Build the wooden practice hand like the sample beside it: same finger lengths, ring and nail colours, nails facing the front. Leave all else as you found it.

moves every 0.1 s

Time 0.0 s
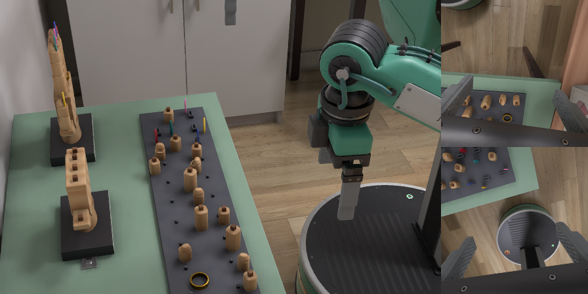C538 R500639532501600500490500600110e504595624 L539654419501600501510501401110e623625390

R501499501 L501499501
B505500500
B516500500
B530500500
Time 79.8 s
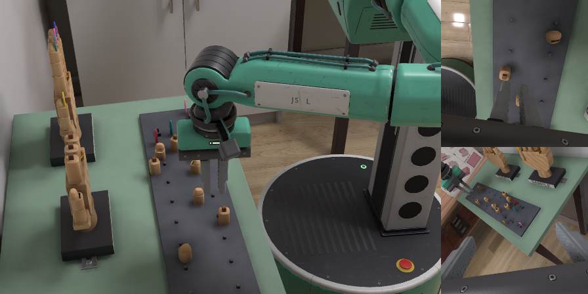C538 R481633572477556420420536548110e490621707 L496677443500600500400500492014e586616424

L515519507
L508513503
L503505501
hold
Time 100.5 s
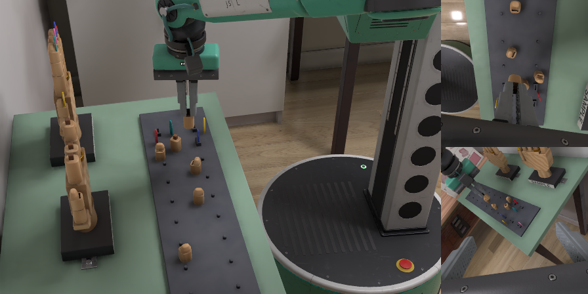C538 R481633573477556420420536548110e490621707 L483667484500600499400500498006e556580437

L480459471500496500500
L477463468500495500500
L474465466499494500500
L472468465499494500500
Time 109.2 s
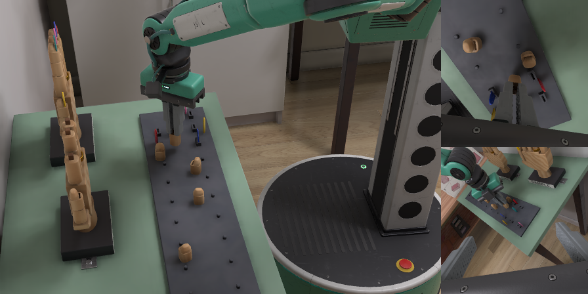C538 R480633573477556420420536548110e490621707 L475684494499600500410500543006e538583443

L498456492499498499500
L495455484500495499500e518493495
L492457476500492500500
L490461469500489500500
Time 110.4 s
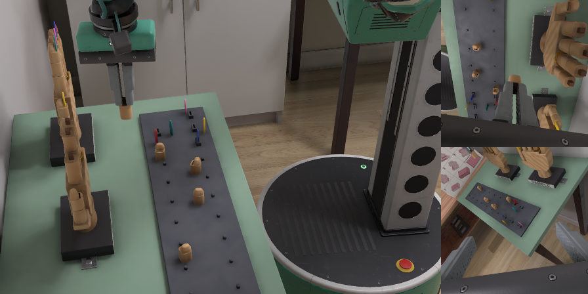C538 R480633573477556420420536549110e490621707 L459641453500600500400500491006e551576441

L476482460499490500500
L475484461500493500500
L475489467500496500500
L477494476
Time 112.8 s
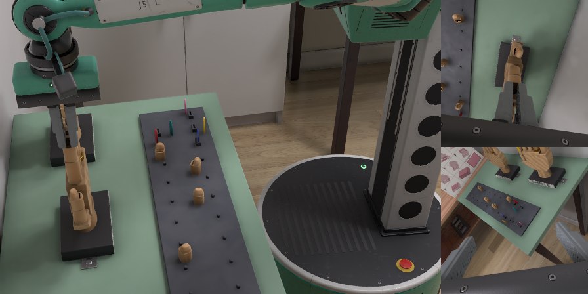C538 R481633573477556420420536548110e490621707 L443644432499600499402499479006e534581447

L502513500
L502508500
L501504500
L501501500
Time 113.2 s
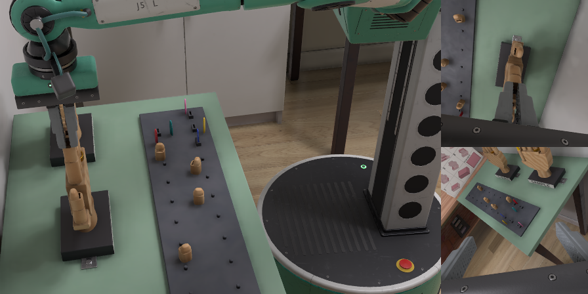C538 R480633573477556420421536548110e490621707 L442644432500600499402500479006e534581447

L502500500
hold
hold
L501499501
L501499501500500500510
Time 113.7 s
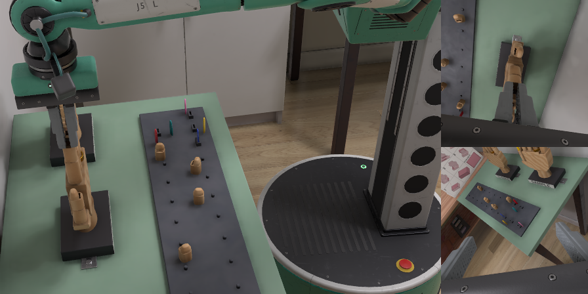C538 R480633573477556420420536548110e490621707 L443644432500600500402500480006e534581447

L501498501500500500508
hold
hold
hold
L502494501
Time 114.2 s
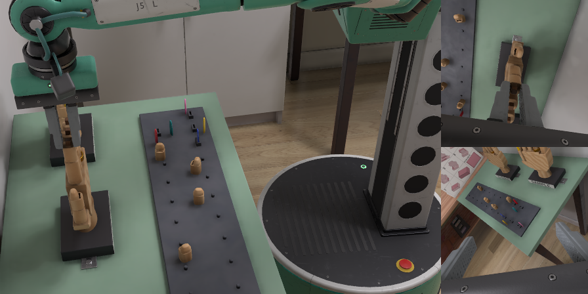C538 R480633573477556420420536548110e490621707 L443644432500600500402500479014e534581447

L503489501
L507487505
L514489511
L523497521499501500500
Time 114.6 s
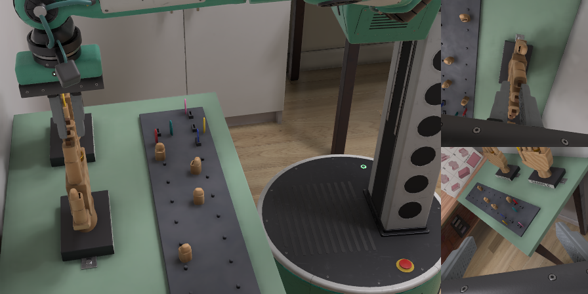C538 R480633573477556420420536548110e490621707 L445640434500600500402500479014e538579446

L529505530499503500500
L531511537500504500500
L530515539501504500500
L528517541500505500500
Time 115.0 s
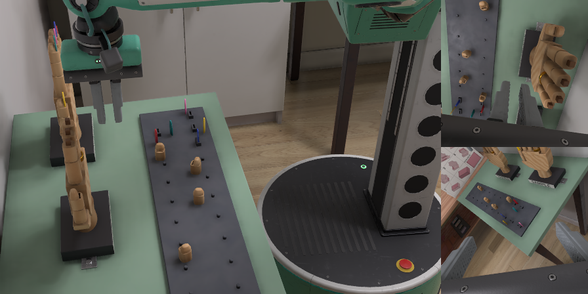C538 R481633573477556420420536548110e490621707 L457645448500600499401500485014e550578441

L527519542500506500500
L526519541500507500500
L525520541501507499500
L524521542501507499500
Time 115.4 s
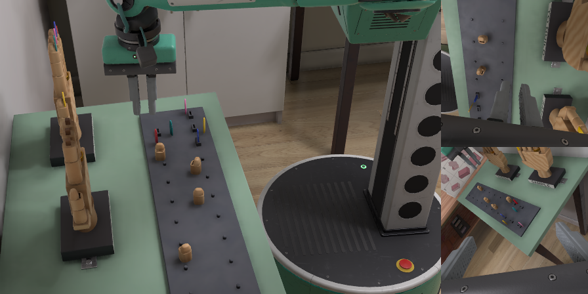C538 R481633573477556420420536548110e490621707 L468653466500600499400500494014e554579439

L524522542501507500500
L523522542500507500500
L523523541500507500500
L522524541501506500500
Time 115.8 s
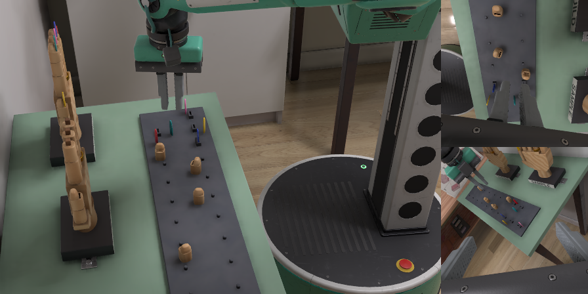C538 R480633573477556420420536548110e490621707 L477664484500600499400500505014e552578439

L521525541501506500500
L520526540500505500500
L519527538500504500500
L516526533
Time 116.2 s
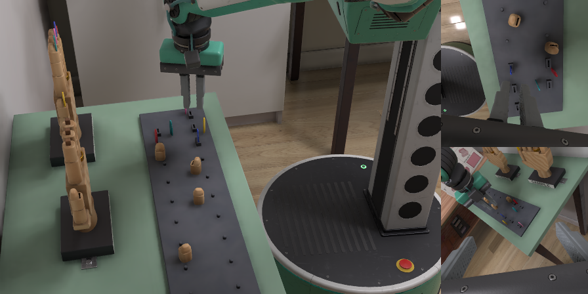C538 R480633573477556420420536548110e490621707 L485675502500600499401500512014e543576444

L513523525501501500500
L509517515501501500500
L505511507
L502505503
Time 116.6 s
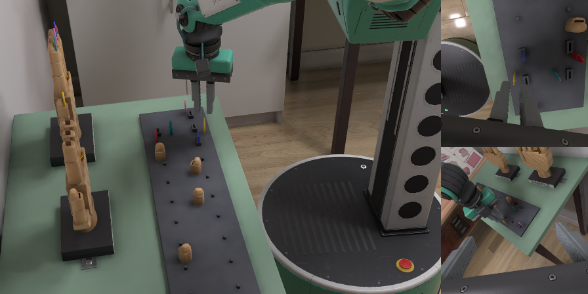C538 R480633573477556420420536548110e490621707 L489684509500600499401500514014e536577448

hold
hold
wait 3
L500500500
hold
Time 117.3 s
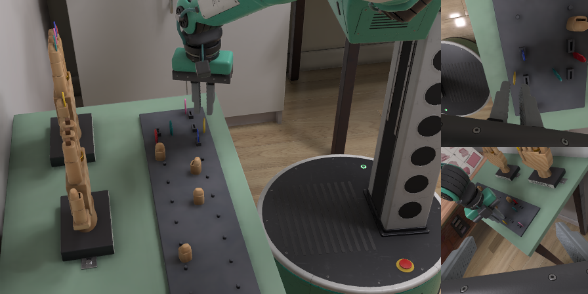C538 R480633573477556420420536548110e490621707 L488684509500600499401500514014e535577448

hold
L501499500
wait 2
L501502500
L502506500
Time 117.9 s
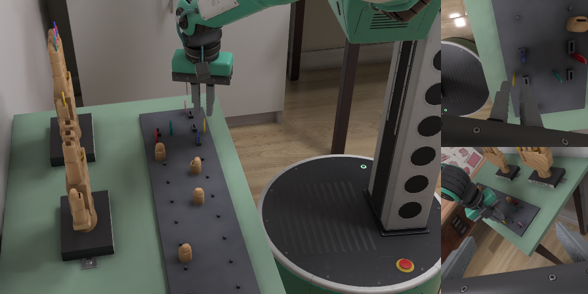C538 R480633573477556420420536548110e490621707 L488685509500600499401500514014e535577448

L502509501
L501510501
L501508500
L501507500
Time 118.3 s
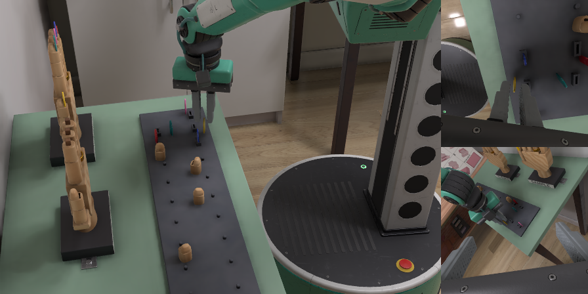C538 R480633573477556420420536548110e490621707 L489689509500600499401500514014e533579449

L501504501
L501502500
L501500500
hold
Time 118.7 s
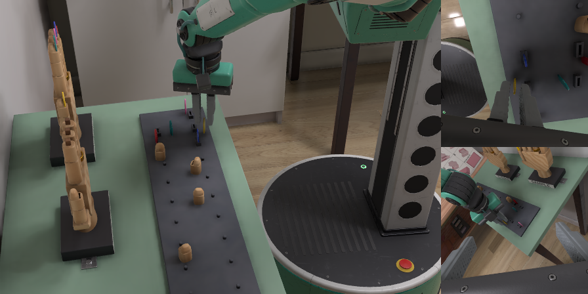C538 R480633573477556420420536548110e490621707 L489690509500600499401500514014e532580449

L501499501500500500486
hold
L501499500
hold
L501498500
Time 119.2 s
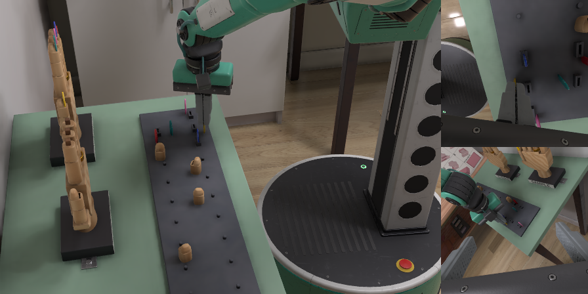C538 R480633573477556420420536548110e490621707 L489690509500600499401500514001e532580449

L501492500
L501485500
L501473499
L500463496
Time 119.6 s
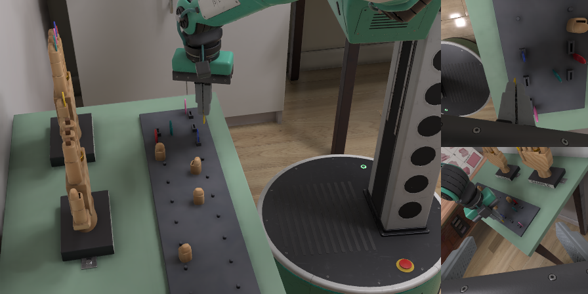C538 R480633573477556420420536548110e490621707 L489684509500600499401500514001e536577448

L496461485500499500500
L492463472500498500500
L489468461500497500500e530506482
L486473456499495500500e526509483
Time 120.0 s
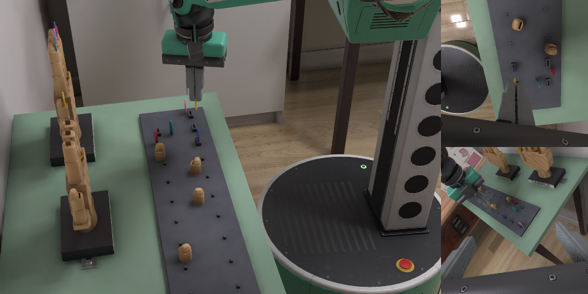C538 R481633573477556420420536548110e490621707 L486668498500600500401500511001e550576442

L485477454499494500500
L484479453499493500500
L483481452499493500500
L483483452499493500500
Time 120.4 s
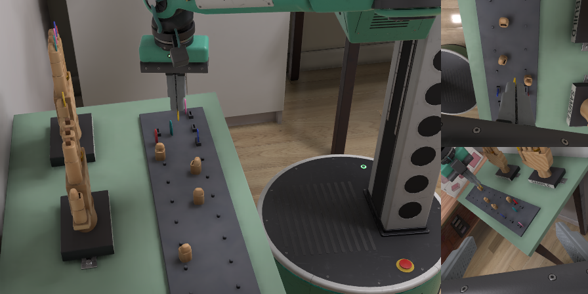C538 R480633573477556420420536548110e490621707 L478658474500600500400500500001e559580436

L482485452500492500500
L480486452499492500500
L479487452499492500500
L478488454499493500500
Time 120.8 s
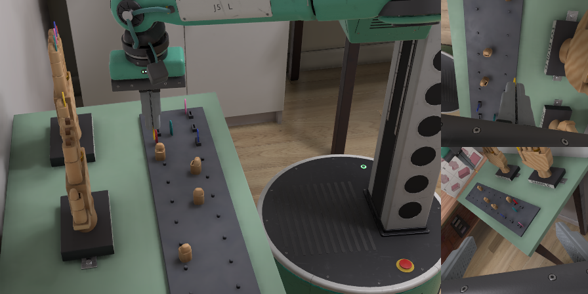C538 R480633573477556420420536549110e490621707 L470653453501600500401501488001e560581435

L476490454499494500500
L474491455499494501500
L471493457499495501500
L469495459499497500500
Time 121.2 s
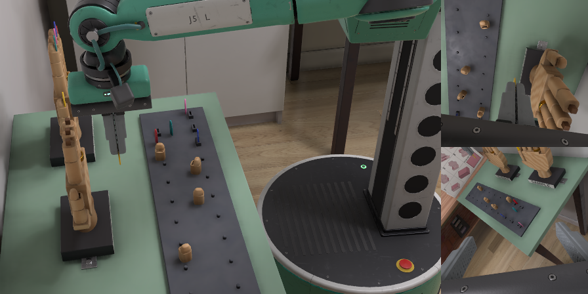C538 R481633572477556420420536549110e490621707 L458650433501600500402501480001e552581438

L468498467
L470500477
L477501487
L486502495500500501500
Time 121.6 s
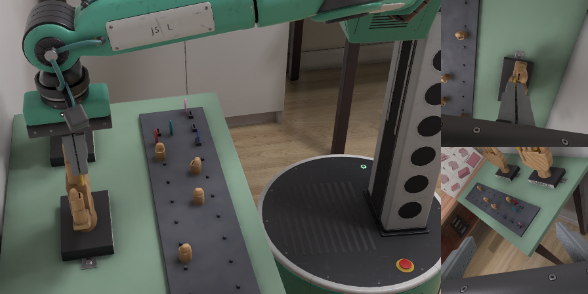C538 R480633572477556420421536549110e490621707 L448650423501600499402501480001e538583443

L493500500
hold
hold
hold
hold
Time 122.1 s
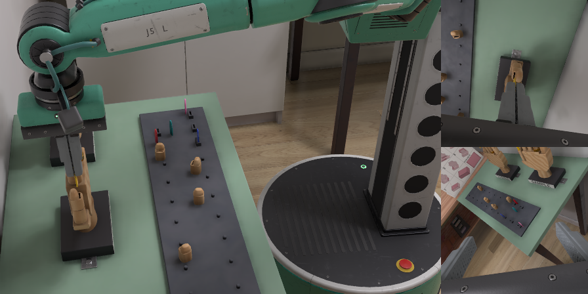C538 R480633573477556420420536548110e490621707 L446650423500600500402500480001e536584444

hold
hold
L502498501
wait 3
L501503502499499501500
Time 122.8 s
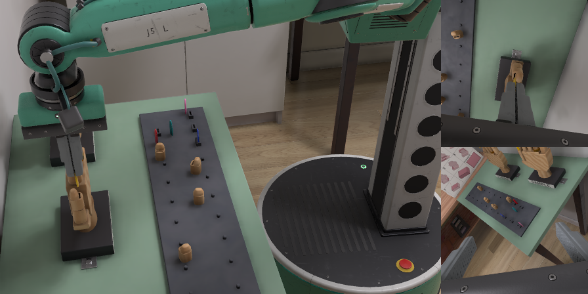C538 R480633573477556420420536548110e490621707 L446650423500600500402500480001e536584444

L501508503
L501510502499499501500
L501510501
L501507501
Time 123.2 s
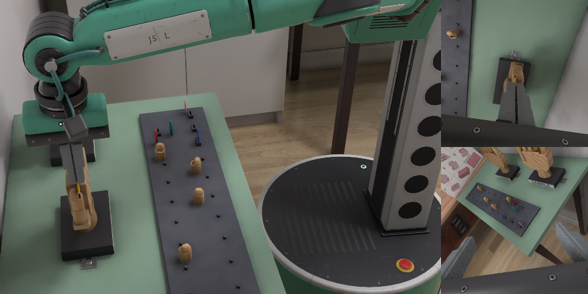C538 R480633573477556420420536548110e490621707 L446655423499600498402499479001e537585443

L501504502
L501502502
L500501501
L500501501
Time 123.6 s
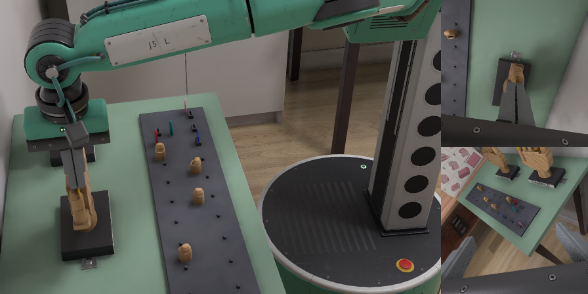C538 R480633573477556420420536548110e490621707 L446657423499600498402499479001e536586443

L501502501
L502502501
hold
L501499501
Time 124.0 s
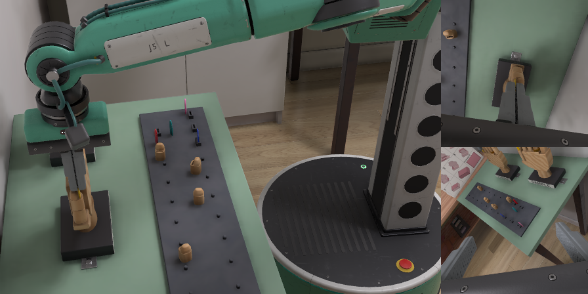C538 R480633573477556420420536548110e490621707 L446658423499600498402499479001e537586443

hold
L501499501
L501501501
L501504501
L501506501
L501508501
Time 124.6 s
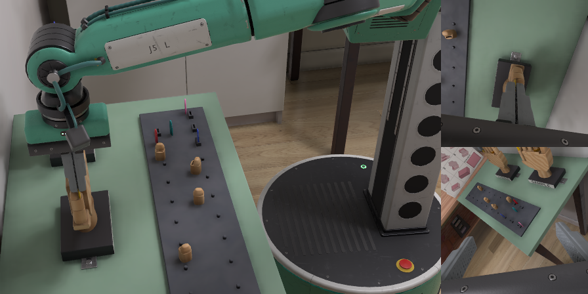C538 R481633573477556420420536548110e490621707 L446658423499600498402498479001e536587443

L501510500
L501512500
L501513500
L501512500
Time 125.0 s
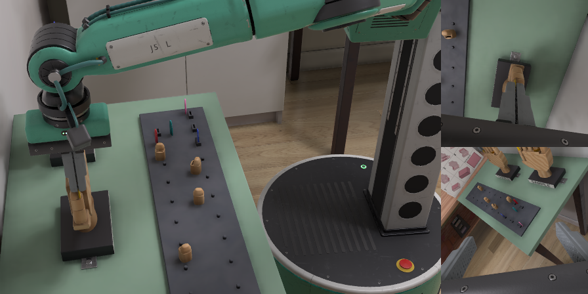C538 R481633573477556420420536548110e490621707 L446658424498600498402498479001e536587443

L501509500
L502505500
L502503500
L501502500
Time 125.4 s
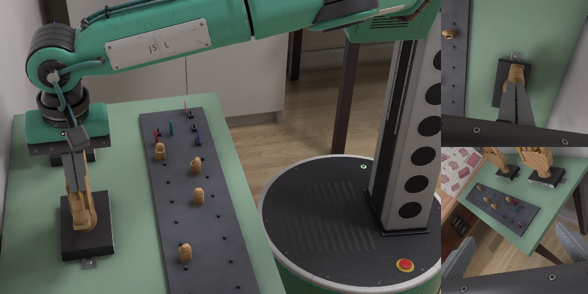C538 R480633573477556420421536548110e490621707 L446658424499600498402499479001e536587443

hold
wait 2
L501501500
L502500500500500500512
hold
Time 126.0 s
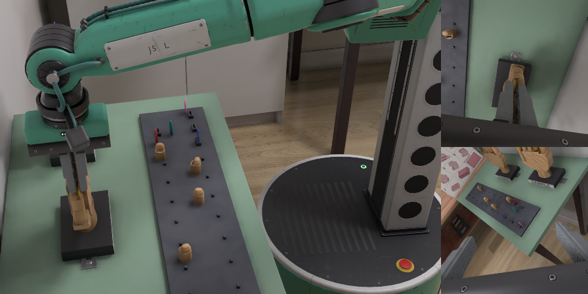C538 R480633573477556420420536548110e490621707 L446658423499600498402499479005e536587443

L501499501
hold
hold
L501493501
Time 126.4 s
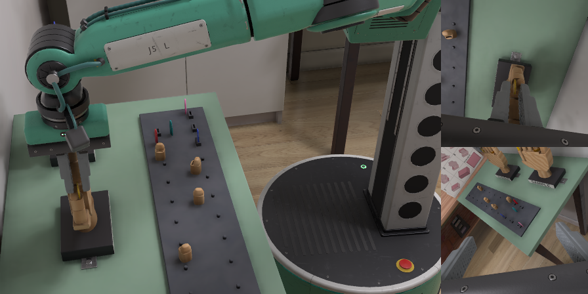C538 R480633573477556420420536548110e490621707 L446658423499600498402499479013e536587443

L502488501
L507484502
L514483505500497500507
L526488510500491500500
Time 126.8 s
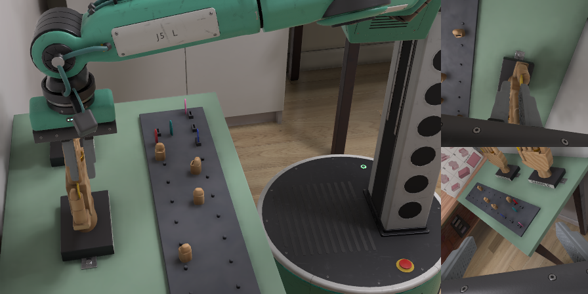C538 R480633572477556420420536548110e490621707 L449652425499600498403499475013e540584442

L538495516500483500500
L544503522500474500500
L544510525500465500500
L541517528501459499500
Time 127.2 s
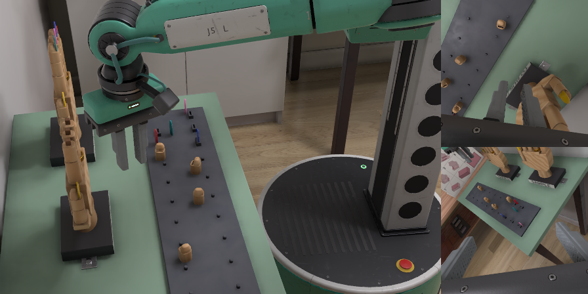C538 R481633572477556420420536548110e490621707 L465654433499600498418498444020e557582436

L539521530501455499500
L536525530501454500500
L534528531501456500500
L530531530501460500500e509501498
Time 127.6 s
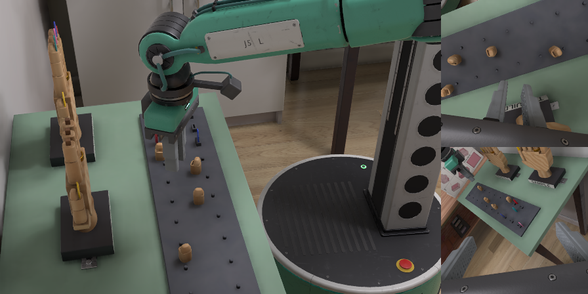C538 R481633572477556420420536548110e490621707 L482667448500600499477499403020e569585432

L525534528501466500500e502500500
L518533523501476499500e496503500
L512529516501486499500e492505500
L507522509500493500500
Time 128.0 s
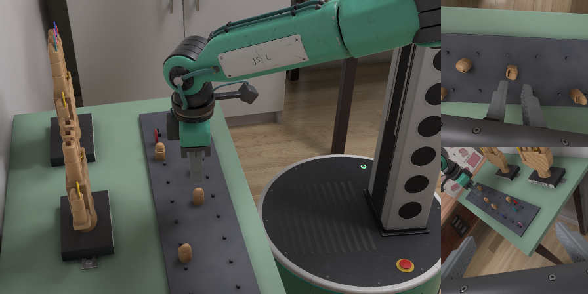C538 R480633573477556420421536548110e490621707 L488680456501600500507500400020e569586432

L504513504
L502506502
hold
hold
hold
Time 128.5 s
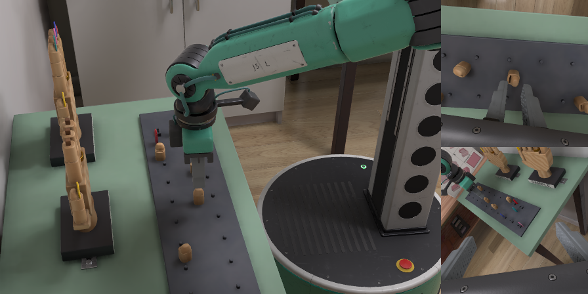C538 R480633572477556420420536548110e490621707 L488684457501600500509500400020e567587432

L501502501
L501506500
L501510500
L501511500
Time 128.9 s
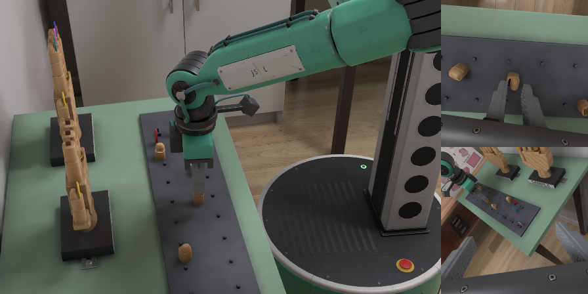C538 R480633573477556420420536548110e490621707 L488688456501600500509500400020e566587432

L501510501
L501508501
L501505501
L501502501500500500480
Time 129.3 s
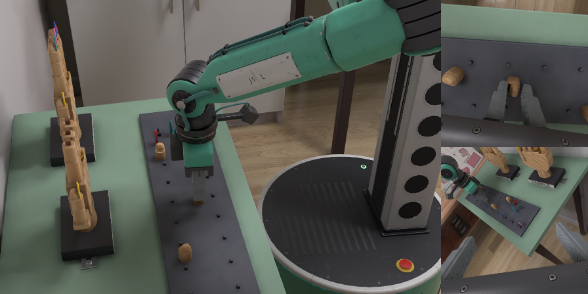C538 R480633573477556420420536549110e490621707 L489691456501600500509499400020e564588432

hold
hold
hold
L501498500
L501492500
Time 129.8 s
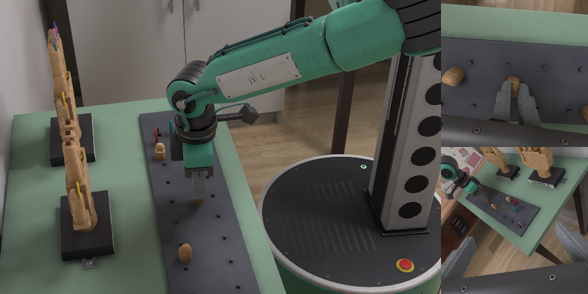C538 R480633573477556420420536548110e490621707 L489691456501600500509500400011e564588432

L500484501
L498470501500504501500
L495458500500510500500
L490451500500519500500
